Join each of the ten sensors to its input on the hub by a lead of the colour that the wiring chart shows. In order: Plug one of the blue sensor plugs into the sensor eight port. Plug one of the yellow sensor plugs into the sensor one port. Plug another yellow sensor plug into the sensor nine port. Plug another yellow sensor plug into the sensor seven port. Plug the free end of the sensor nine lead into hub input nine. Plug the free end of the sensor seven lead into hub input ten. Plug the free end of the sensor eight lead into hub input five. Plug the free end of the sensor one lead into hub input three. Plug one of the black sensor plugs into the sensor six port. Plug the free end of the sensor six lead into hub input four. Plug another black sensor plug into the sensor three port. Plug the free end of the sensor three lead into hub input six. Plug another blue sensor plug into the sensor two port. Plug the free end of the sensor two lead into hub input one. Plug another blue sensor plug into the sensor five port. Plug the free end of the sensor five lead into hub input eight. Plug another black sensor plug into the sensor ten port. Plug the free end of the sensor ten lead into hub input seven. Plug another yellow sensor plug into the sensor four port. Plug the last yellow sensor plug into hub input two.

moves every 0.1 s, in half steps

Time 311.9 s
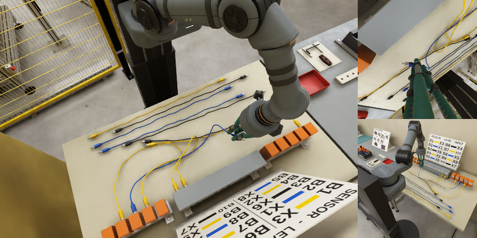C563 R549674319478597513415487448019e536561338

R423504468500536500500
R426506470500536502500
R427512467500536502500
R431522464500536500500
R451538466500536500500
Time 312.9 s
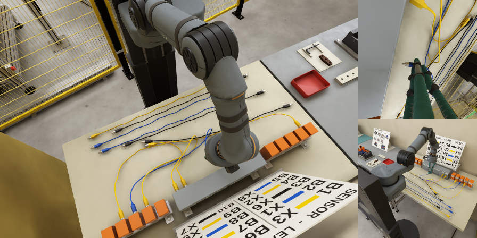C563 R528687305487596524401486501019e517571321

hold
hold
R507500486500504498500
R514500470498506498500
R513500468
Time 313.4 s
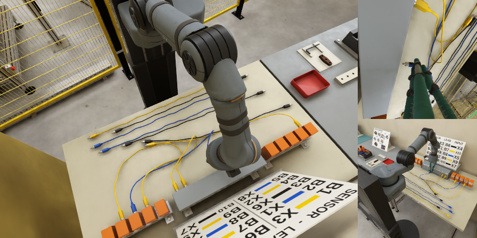C563 R530687301488597523401487503019e517573320

R511500477
R510500481
R510498479
R511500477
R513500475498500498500
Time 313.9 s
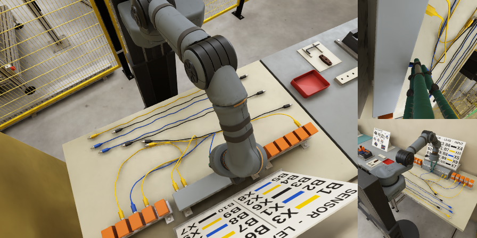C563 R532687298487596525401486504019e518578319

R511500477
R510500479
R503500493
R498500502
R497500505
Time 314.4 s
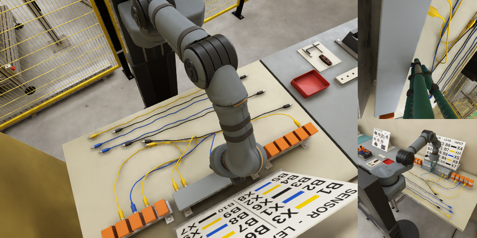C563 R532687297489597522401488504019e518578319

hold
hold
R497500505502500500510
R497500505502500500506
hold
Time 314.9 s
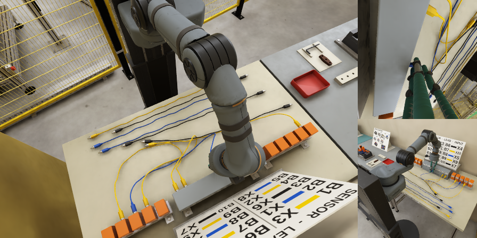C563 R532687297489597523401488503025e518577319

hold
R502498500
R500490500
R498478502500502500500
R496466509500512500500
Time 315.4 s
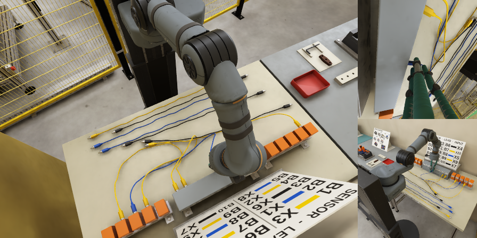C563 R532684298489597523401488505025e517575319

R495460513500522502505
R491460523500530502500
R487468532500534500500
R477476534500536500500
R468484532502536500500
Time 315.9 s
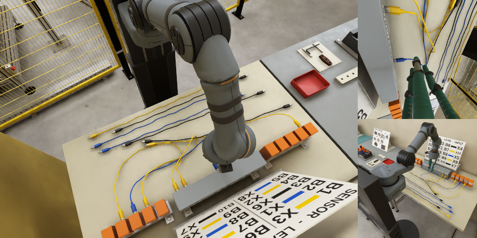C563 R527675305496597524407487535030e512562322

R463490527502536500500
R461494525502536500500
R460498523502536500500
R458498522502536500500
R458498522500538500500
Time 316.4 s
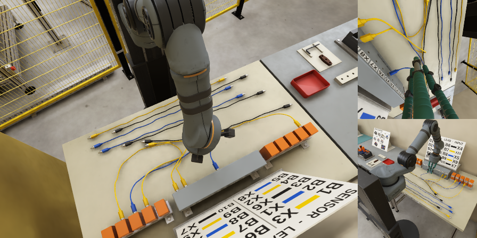C563 R517674311505597525424488564030e501554323

R458500522500538500500
R457502520502536500500
R457502518502536500500
R457502518500536502500
R457502518500536502500
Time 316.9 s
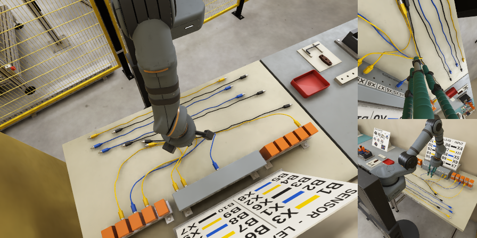C563 R505674317513597521451488586030e489549324

R457504520500536500500
R457506520500536498500
R457508518502536500500
R459510517502536500500
R461514517500536500500
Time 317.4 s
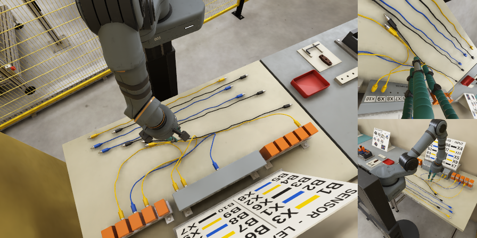C563 R493676321521597516484487598030e477547324

R461518517500536500500e453512500
R462524515500536500500e453518502
R462528515500536500500e455522508
R468528513500536500500e461526509
R474528510500536500500e466526512
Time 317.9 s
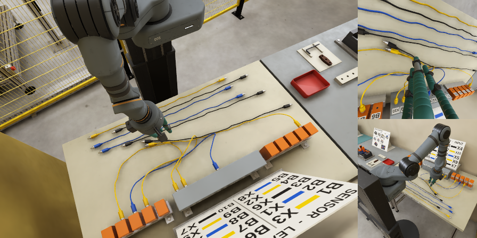C563 R484683325524597508518487598030e465552325

R479524507500532500500
R484518503500524500500
R492510502500514500500
hold
hold
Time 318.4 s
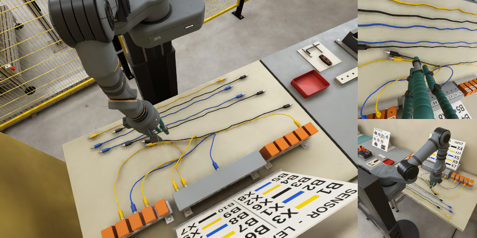C563 R481687326525597505532487594030e461556327

hold
R483502498497500507486
R466504493497500515500
R446504488496498519500
R433506482495498524500
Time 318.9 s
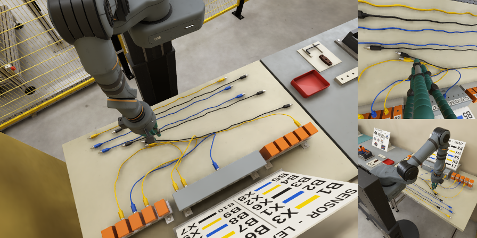C563 R472688324514599502532493594016e460556328

R424510482495500526500
R425512484495500526500
R429520485497500521500
R437530485496500517500
R463540490
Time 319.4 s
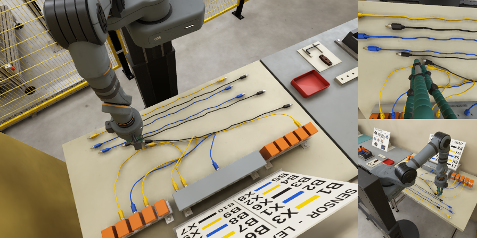C563 R454694320496600499533502594016e455560330

R487542497
R500536500
R502526502
R504514509
R506504517
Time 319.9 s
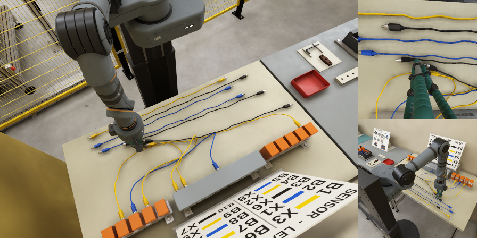C563 R454701321495600499533503594016e455569332

R506500527
R509500531500500500500
R509502529
R507500523
R503490512
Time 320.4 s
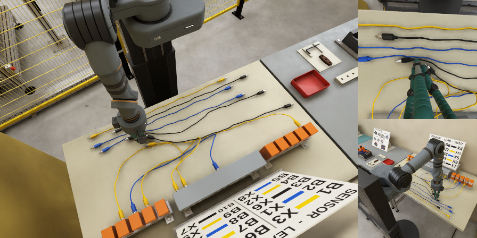C563 R456701328494600498533503594016e457569339

R502476500502500500514
R513458495
R532446495502500498500
R554456496502500489500
R571472496504500481500
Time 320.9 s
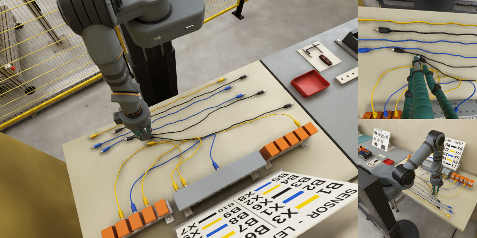C563 R464690327500600499533501595030e460558337

R577484495506500472500
R576488493507500468500
R567490497508502470500
R551492499505502476500
R529496500503500485500
